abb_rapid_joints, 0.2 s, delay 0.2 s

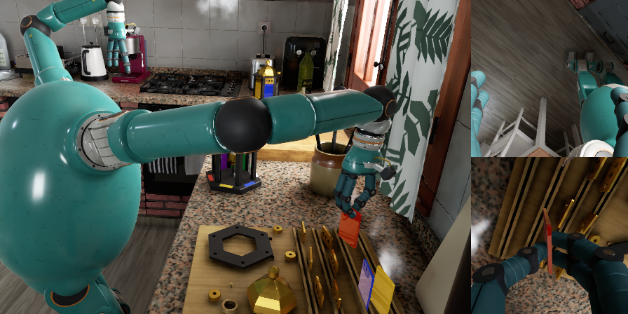R joints 113 97 -103 75 -70 93 8, 426 -562 152, -7 1 -100, -98 17 7, 0, tips 0 -8 145, 12 7 146, -12 7 146. L joints 41 122 11 113 -43 110 -50, 260 354 327, 0 0 -100, 0 -100 0, 126, tips 0 75 145, 12 -74 147, -12 -74 147. Torso joints 466. Base. Camera -215 -996 580, 54 74 -40, 81 -58 3
T_ROB_R: MoveAbsJ [112.8,97.5,-102.8,75.2,-70.4,93.2,7.9], vmax, fine, tool0;
T_ROB_R: g_MoveTo 0.0;
T_ROB_R: Set_thumb [0.0,-8.2,144.7];
T_ROB_R: Set_index [11.5,7.4,146.2];
T_ROB_R: Set_middle [-11.5,6.8,146.3];
T_ROB_L: MoveAbsJ [40.8,121.9,11.2,113.3,-43.3,109.7,-50.4], vmax, fine, tool0;
T_ROB_L: g_MoveTo 126.1;
T_ROB_L: Set_thumb [0.0,75.1,145.4];
T_ROB_L: Set_index [11.5,-74.1,146.5];
T_ROB_L: Set_middle [-11.5,-74.1,146.5];
Set_torso [466.1];
Set_base [0.0,0.0,0.0];

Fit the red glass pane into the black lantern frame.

T_ROB_R: MoveAbsJ [116.9,96.6,-95.2,94.5,-70.9,98.0,-3.8], vmax, fine, tool0;
T_ROB_R: Set_thumb [0.0,10.7,134.5];
T_ROB_R: Set_index [11.5,-7.9,139.6];
T_ROB_R: Set_middle [-11.5,-8.7,138.8];
T_ROB_L: MoveAbsJ [40.7,121.9,11.1,113.4,-43.4,109.6,-50.4], vmax, fine, tool0;
Set_base [0.1,0.0,0.0];
